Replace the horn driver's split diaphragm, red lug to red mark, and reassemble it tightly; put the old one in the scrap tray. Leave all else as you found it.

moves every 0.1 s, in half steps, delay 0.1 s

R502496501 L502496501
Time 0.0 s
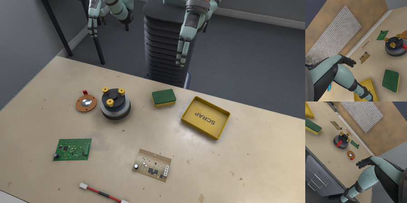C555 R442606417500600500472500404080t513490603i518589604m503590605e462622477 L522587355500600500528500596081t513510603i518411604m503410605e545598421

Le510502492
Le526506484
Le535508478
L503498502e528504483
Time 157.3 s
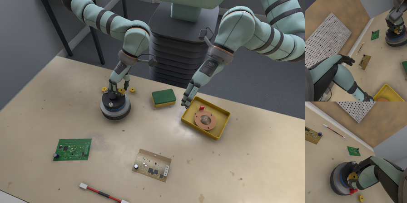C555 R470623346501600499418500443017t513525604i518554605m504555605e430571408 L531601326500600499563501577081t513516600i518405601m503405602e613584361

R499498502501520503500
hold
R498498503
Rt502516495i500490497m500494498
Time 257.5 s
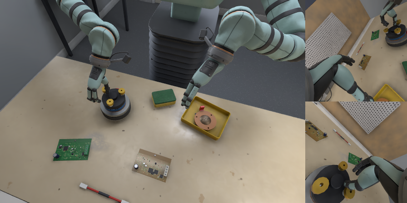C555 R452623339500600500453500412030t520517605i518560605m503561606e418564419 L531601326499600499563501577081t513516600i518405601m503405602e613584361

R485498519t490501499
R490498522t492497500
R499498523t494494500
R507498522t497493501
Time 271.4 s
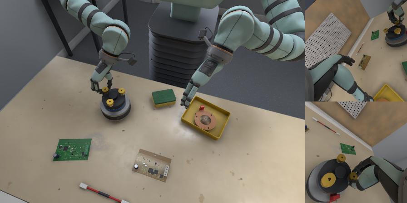C555 R455624348501600500418501443017t512524604i517555605m503553605e422565414 L530601326500600499563501577081t513516600i518405601m503405602e613584361

R503494499501526503500
hold
hold
R500496500501496503500t504516495i499489497m500495498
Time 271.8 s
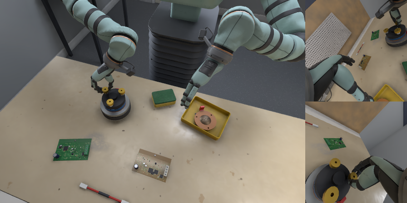C555 R455624347501600500404500471017t512524604i518555605m503554605e427564408 L530601326500600499563501577081t513516600i518405601m503405602e613584361

R500496500502490501500t501506498i500496499m500498499
R502496501500474500500t500499500i500501500m500501500
R502496501500452500500i500501500
R500496500500426500500t499498500i500502500m500502500e460502545
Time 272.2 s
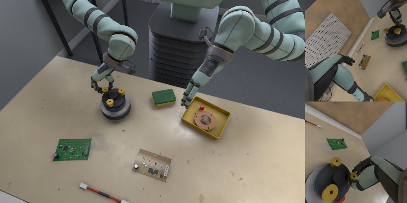C555 R455624347500600500408500462019t513524604i518556605m503554605e426565410 L531601326500600499563501577081t513516600i518405601m503405602e613584361

R501496503500404500500t499498500i500502500m500502500
R501496503500392500500t499495500i500505500m500505500
R501496503498390499500i500503500
R499498504499388497500t500497500e465468551
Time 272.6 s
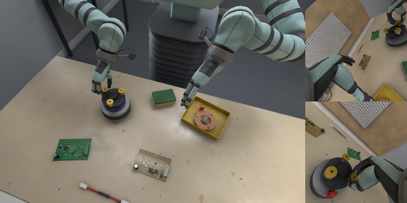C555 R455624347500600501452501412024t512521604i518558605m503557606e416564422 L531601326500600499563501577081t513516600i518405601m503405602e613584361

R499498504501390498500m501501500
R498496503498400499500
R497496501499408497500
R498496499500410500500e507516490
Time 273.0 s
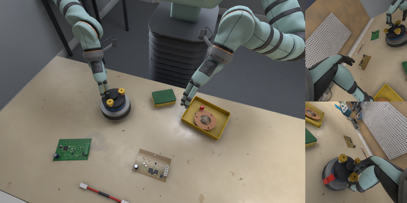C555 R455624348499600501530501405029t512518604i518560605m503561606e411557429 L530601326500600499563501577081t513516600i518405601m503405602e613584361

R498496499500404500500
R501498503499394497500
R502496504499390497500
R503496502498390499500
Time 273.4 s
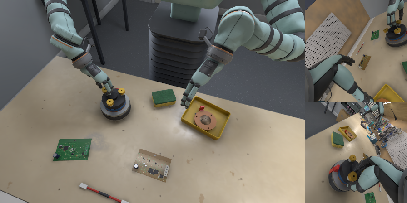C555 R454624348499600501586501449030t512518604i518560605m504561606e414563425 L530601326500600499563501577081t513516600i518405601m503405602e613584361

R502496501500390500500
R502496501500410500500
R503494502501454503500
R502496504501486503500
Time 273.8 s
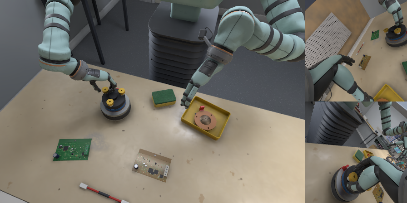C555 R454624348501600500597499524030t512518604i518560605m504560606e426567410 L530601326500600499563501577081t513516600i518405601m503405602e613584361

R499496504
hold
Rt501505500i500495500m500494500
hold
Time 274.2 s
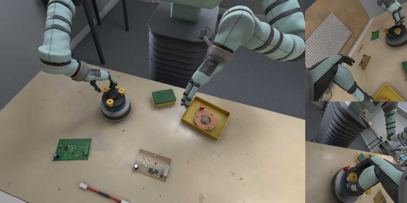C555 R454624348501600500595500530030t512518604i518560605m504560606e427566409 L530601326500600499563501577081t513516600i518405601m503405602e613584361

Ri500495500m500494500
Rt500504500i500495500m500496500
Rt500502499i500498499m500499499
Rt501510497i499493498m500497498
Rt502517494i499489496m500494497
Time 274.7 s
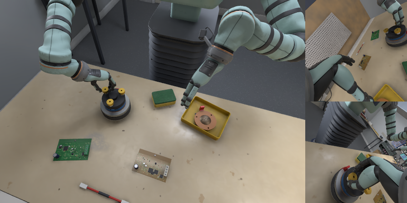C555 R454624348500600500596500530020t513522605i518555606m504555606e427566409 L531601326500600499563501577081t513516600i518405601m503405602e613584361

Rt502519494i499488496m500493497
R501496503500512500500i499487496
R501496503500534500500m500493498
R501496503500556500500
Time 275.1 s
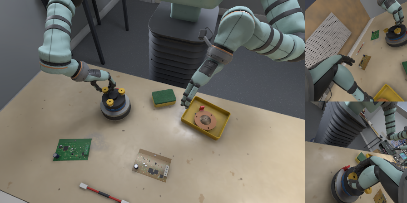C555 R454624348500600500597500526017t513524604i518555605m503554605e427566410 L530601326500600499563501577081t513516600i518405601m503405602e613584361

R501496503500574500500e456494550
R501496503500582500500
R502496501500584500500
R502498501500584500500
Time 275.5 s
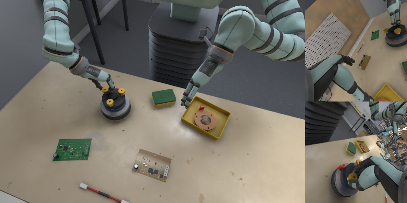C555 R454624348500600501597501476017t513524604i517554605m503554605e417565420 L531601326500600499563501577081t513516600i518405601m503405602e613584361

R499498502499586502500
R499498502499586502500
R499498502498584499500
R499496502498568499500
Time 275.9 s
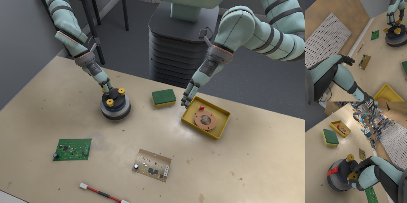C555 R455624348499600501563502422017t513524604i517554605m503554605e411559429 L531601326500600499563501577081t513516600i518405601m503405602e613584361

R499496502498534499500
hold
R499496502
hold
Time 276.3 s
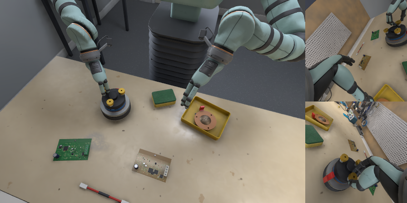C555 R455624348501600500536500407017t512524604i518554605m503554605e410557430 L531601326500600499563501577081t513516600i518405601m503405602e613584361

R501498503502520501500
R501498503502560501500e506530499
R499496502499576502500
R499496502497550501500
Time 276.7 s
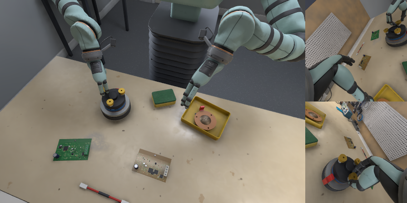C555 R455624348500600501517501401017t512524604i518554605m503554605e411559430 L531601326500600499563501577081t513516600i518405601m503405602e613584361

R499496502
hold
hold
R499496502502546501500
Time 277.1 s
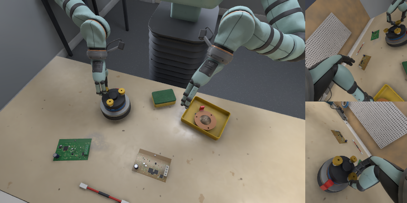C555 R455624348500600500495500400018t511524604i518554605m503554605e412562429 L531601326500600499563501577081t513516600i518405601m503405602e613584361

R499496502500586500500
R502496501499564502500
Rt505516495i499489496
R499496502500504500500t506518494i499488496
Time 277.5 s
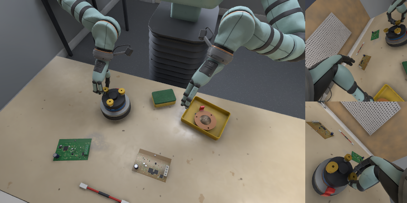C555 R455624347500600500456500410017t510524604i518554605m503554605e415566424 L531601326500600499563501577081t513516600i518405601m503405602e613584361

hold
Rt505514496i499491497m501495498
Rt502505499i500497499m500498499
Rt500499500i500501500m500501500
Rt500499500m500501500
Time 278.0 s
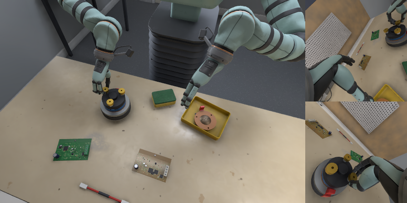C555 R455624347500600500455500411018t510524604i518554605m503554605e416566424 L531601326500600499563501577081t513516600i518405601m503405602e613584361

Rt500499500i500502500m500502500
Rt500498500i500502500m500503500
Rt501496500i500505500m500506500
Rt502496500
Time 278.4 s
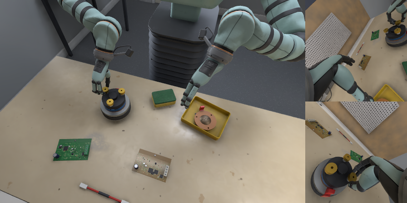C555 R455624347500600500455500411022t509521604i518556605m503556605e416566424 L530601326500600499563501577081t513516600i518405601m503405602e613584361

Rt503498500
hold
R501496503500496500500
R501496503500476500500
